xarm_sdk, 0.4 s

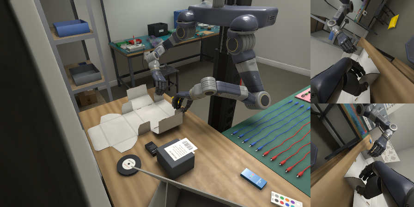R 374 -108 63, 34 15 -93, -9 99 12, 23, tips 15 28 124, 21 65 125, 4 66 125, -13 67 122, -27 68 109. L 376 124 63, 34 -15 -93, 9 99 -12, 23, tips 15 -28 124, 21 -66 125, 4 -66 125, -13 -67 122, -27 -69 109. Base. Camera 880 787 637, -39 -75 -54, -86 51 -7
right.set_servo_cartesian([374.4, -107.6, 62.9, 172.5, 20.7, -177.6])
right.set_gripper_position(200)
right.move_thumb(14.9, 27.9, 124.5)
right.move_index(21.1, 65.2, 125.2)
right.move_middle(3.9, 65.7, 125.1)
right.move_ring(-12.6, 66.5, 121.9)
right.move_little(-27.2, 68.3, 109.1)
left.set_servo_cartesian([375.6, 124.2, 62.6, -172.5, 20.7, 177.2])
left.set_gripper_position(200)
left.move_thumb(15.2, -28.0, 123.9)
left.move_index(21.2, -65.6, 125.3)
left.move_middle(3.8, -65.5, 124.9)
left.move_ring(-12.6, -66.5, 121.7)
left.move_little(-27.4, -68.7, 109.5)
base.move(0.0, 0.0, 0.0)

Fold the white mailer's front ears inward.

right.set_servo_cartesian([374.3, -107.7, 63.1, 172.5, 20.6, -177.6])
right.set_gripper_position(67)
right.move_thumb(15.0, 36.3, 124.5)
right.move_index(21.1, 57.3, 125.3)
right.move_middle(3.9, 57.1, 125.2)
right.move_ring(-12.7, 56.1, 122.0)
right.move_little(-27.3, 59.4, 109.1)
left.set_servo_cartesian([375.5, 124.1, 62.8, -172.5, 20.6, 177.2])
left.set_gripper_position(93)
left.move_thumb(15.3, -33.7, 123.9)
left.move_index(21.2, -57.0, 125.4)
left.move_middle(3.8, -58.6, 124.9)
left.move_ring(-12.6, -57.8, 121.8)
left.move_little(-27.4, -58.9, 109.5)
base.move(-0.1, 0.0, 0.0)
